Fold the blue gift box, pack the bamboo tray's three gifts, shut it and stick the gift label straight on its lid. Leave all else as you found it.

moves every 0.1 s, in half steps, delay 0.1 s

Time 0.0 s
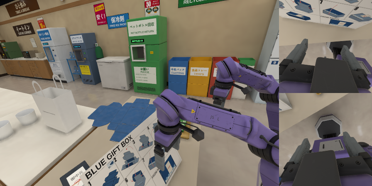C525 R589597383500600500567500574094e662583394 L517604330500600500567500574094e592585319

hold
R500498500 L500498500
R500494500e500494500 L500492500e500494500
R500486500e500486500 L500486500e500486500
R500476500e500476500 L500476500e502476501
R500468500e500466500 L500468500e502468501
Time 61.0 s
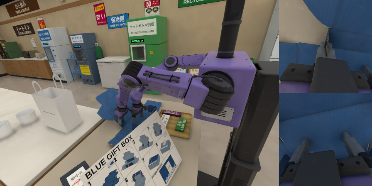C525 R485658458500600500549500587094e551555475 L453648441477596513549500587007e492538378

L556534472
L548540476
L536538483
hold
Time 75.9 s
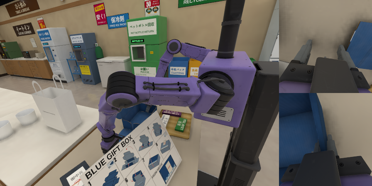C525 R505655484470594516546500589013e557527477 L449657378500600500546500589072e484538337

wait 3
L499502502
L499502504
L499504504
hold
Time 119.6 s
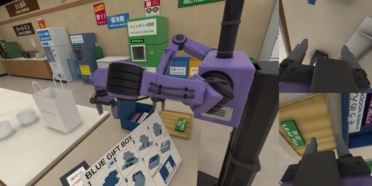C525 R528628445503600508412499547051e568522492 L447602400500600500589500455094e488528329

R666568463511504491500e467492445
R645590463510502493500e445520435
R617596466
R587592470
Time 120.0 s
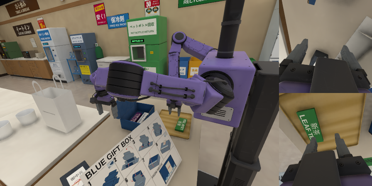C525 R554639439507599514412499548051e565519484 L448601400500600500589500455094e488528329

R556570476
R531542486
hold
hold
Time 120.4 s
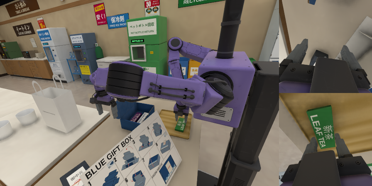C525 R562649435508599515412500548051e557526476 L447602400500600500589500455094e488528329

hold
hold
R500500500500500500516
hold
hold
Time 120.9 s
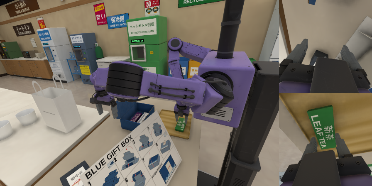C525 R563650435508599515412500548065e557527475 L447602400500600500589500455094e488528329

hold
R501502498
R501512496
R500522492
R500532494
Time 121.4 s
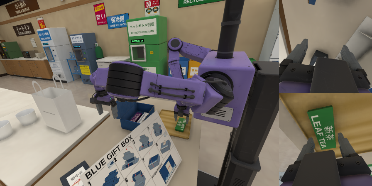C525 R563650435508599515412500548067e556527475 L448602400500600500589500455094e488528329

R499534496e485534494
R501526498
hold
R500506500500498500500
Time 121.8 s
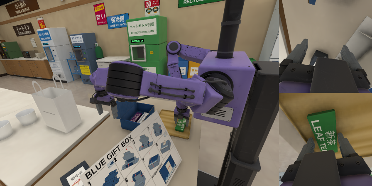C525 R563655434508599515412500548067e554532473 L447602400500600500589500455094e488528329

hold
hold
hold
R500500500500500500497
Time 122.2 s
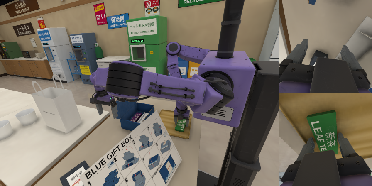C525 R563656434508599515412500548067e554532473 L447602400500600500589500455094e488527329

hold
R500500500498500499497
hold
R500500500500500500497
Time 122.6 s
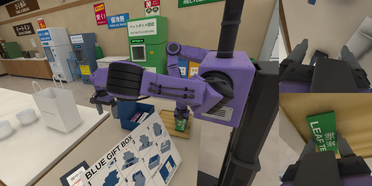C525 R563656434508599514412500548061e554532473 L447602400500600500589500455094e488527329

R500496500
R495482505500500500497
R487464509
R473436515
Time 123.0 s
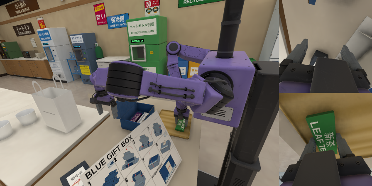C525 R562654434508599514412500548057e554532474 L447602400500600500589500455094e488527329

R461414522e547432540
R437398526e558430551
R408396531e560442554
R379410531500498500500e544468543
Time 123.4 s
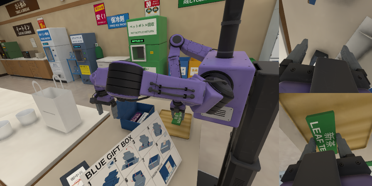C525 R555641438508599514412500548057e560522479 L448602400500600500589500455094e488527329

R356432533e521496531
R343458535500496500500e498522516
R337476540e482538505
R336492544e469556498
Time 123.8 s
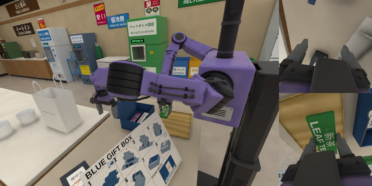C525 R533631443508599514411500546057e565519485 L448601400500600500589500455094e488527329

R338500546e463564490
R346506545e460568481
R357510543501498502500e461568475
R380510535
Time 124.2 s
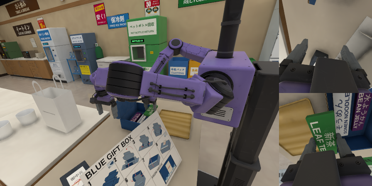C525 R507631450508599514411501546057e560529484 L447602400500600500589500455094e488528329

R405508528
R441504519
hold
hold
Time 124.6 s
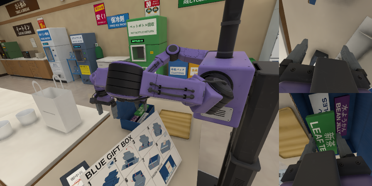C525 R493632455508599514411500545057e555537480 L447602400500600500589500455094e488528329

hold
R498500499500500500500
hold
hold
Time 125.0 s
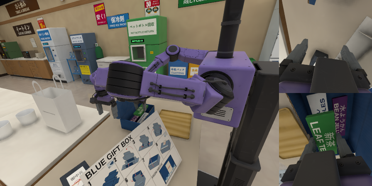C525 R492632455507599515411500545057e555538480 L448602400500600500589500455094e488528329

hold
R502526501
R502552501
R502580501
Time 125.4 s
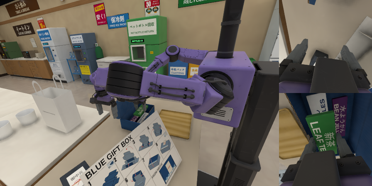C525 R492633455508599515411500545057e555538479 L448602400500600500589500455094e488528329

R500592500e487562488
R500588500e489562489
R500570500
R502544501
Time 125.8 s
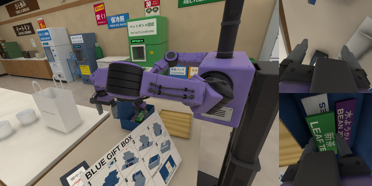C525 R492647455508599514411501545057e552547477 L447602400500600500589500455094e488528329

hold
hold
hold
hold
R500502500500500500506 L500500500500500500460
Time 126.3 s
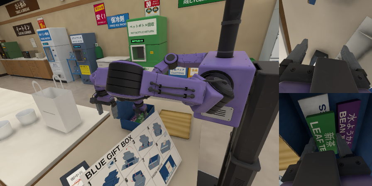C525 R492651455508599515411500545057e552551476 L448602400500600500589500455094e488527329

L500500500500500500460
L500500500500500500466
hold
hold
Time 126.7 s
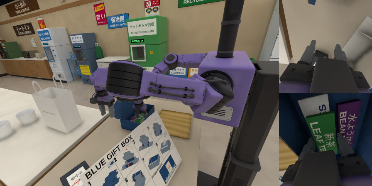C525 R492651455508599515411500545063e552551476 L447602400500600500589500455049e488527329

hold
R500494500 L500498500
R500474500 L500488500
R500444500495500503500 L501476502
R500408500486500506500 L502466509
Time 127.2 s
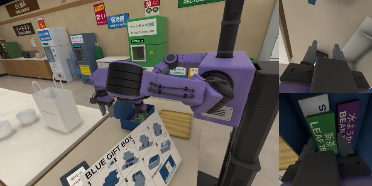C525 R492650455508599515411500545063e552550477 L447601400500600500589500455045e488527329

R503378505476500512500e546424573 L502464517
R520366533476500512500 L502472536
R537366568481500509500 L503484555
R553376600488500505500 L504496574
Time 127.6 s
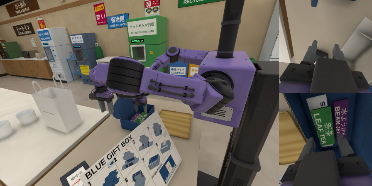C525 R493634456502600505411500545063e558539486 L447596402500600500589500455045e489525331

R561384619e607436592 L504502584
R557388630e607450579 L504504590
R547390636e600462565 L503504592
R527392640e580472547 L505516588
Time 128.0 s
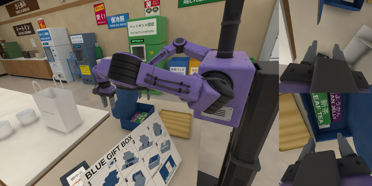C525 R501615473499600500411499545063e574527501 L448596414500600499589499455045e488524343

R502400642 L503532580
R452426628499500498500 L503550557
R408462607 L501564534
R397520573 L500568515e491536518
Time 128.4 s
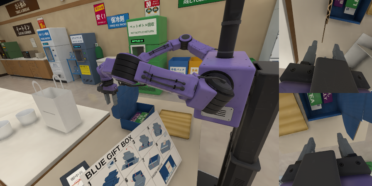C525 R503599495500600500411500545063e583524506 L449600427500600499589499455045e488527355

R411570546501500498500 L497564503
R446596522 L500554500501500498500
R474596511 L502542501
R494568507 L504526501
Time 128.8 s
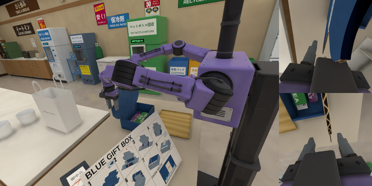C525 R488605505502600499411502545063e570534500 L448610429501600500589499455045e486533358

R499540502
hold
hold
hold
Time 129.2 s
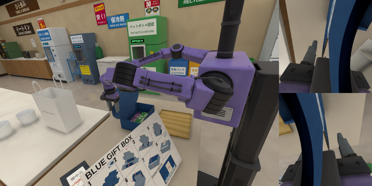C525 R487613506501600499411501545063e568538499 L449613429501600499589499455045e486534359

L500500500
hold
Le494516490
Re503506505 Le490532485
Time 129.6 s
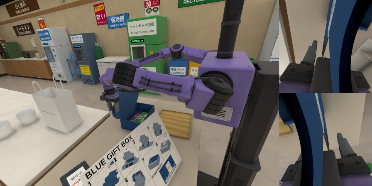C525 R487614505501600500411501545063e568538499 L449614429501600499589499455045e486534358

Le487544480
Le487552480
Le489556480
hold
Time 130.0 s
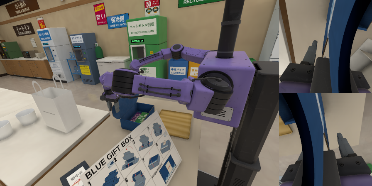C525 R487614505501600500411501545063e568539499 L449614429501600499589499455045e484540356

Le496528491
hold
hold
hold
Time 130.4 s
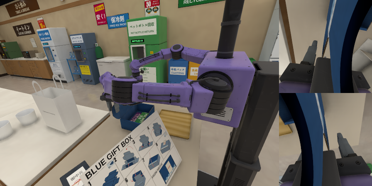C525 R487614505501600500411501545063e568539499 L449614429501600500589499455045e483546354

hold
hold
Re504512507
Re506530514
Re512540518
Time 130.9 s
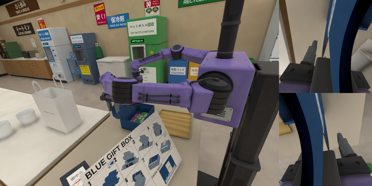C525 R487614505501600499411501545063e568540500 L449614429501600499589499455045e483546354

Re510548517
Re508550515
Re505554512
Re506546510
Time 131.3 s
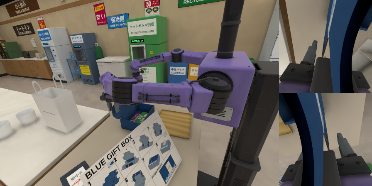C525 R487614505501600499411501545063e570546502 L449614429501600499589499455045e483546354

hold
hold
hold
hold
